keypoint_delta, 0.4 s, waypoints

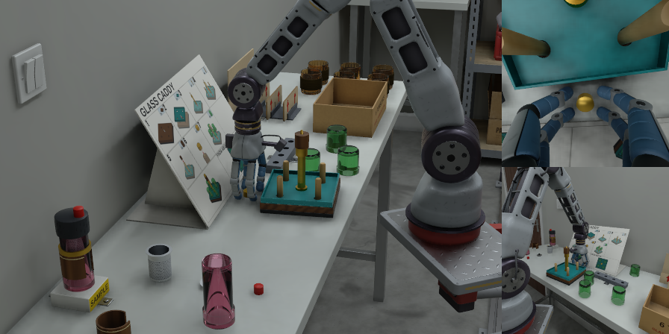R -21 838 1770, 0 100 0, -30 0 -95, 35, tips 18 -25 147, 18 25 146, -18 25 147, -18 -25 147. Base. Camera 1672, -1 40 92, 100 2 0

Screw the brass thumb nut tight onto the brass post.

R500500500497500491503500509t500505500i500496500m500495500r500505500 B500500500
